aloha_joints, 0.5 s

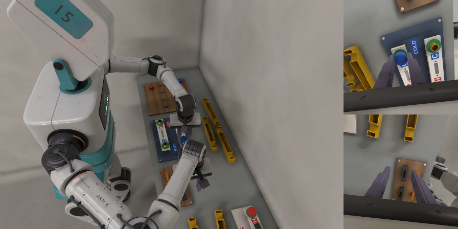R joints 89 50 -95 111 -93 85 -36, 428 -217 108, 0 0 -100, -99 -12 0, 53. L joints 72 18 -80 93 -109 99 161, 441 57 70, 0 9 -100, -100 4 0, 30. Torso joints 387. Base. Camera 325 -643 991, 6 68 -73, 99 -10 -2
[1.250, 0.307, -1.404, 1.627, -1.900, 1.735, 2.807, 0.23, 1.545, 0.880, -1.653, 1.930, -1.621, 1.482, -0.635, 0.41, 0.387, 0.000, 0.000, 0.000]

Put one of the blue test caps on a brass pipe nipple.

[1.243, 0.300, -1.415, 1.613, -1.910, 1.730, 2.803, 0.00, 1.544, 0.879, -1.653, 1.928, -1.620, 1.481, -0.636, 0.41, 0.387, 0.000, 0.000, 0.000]
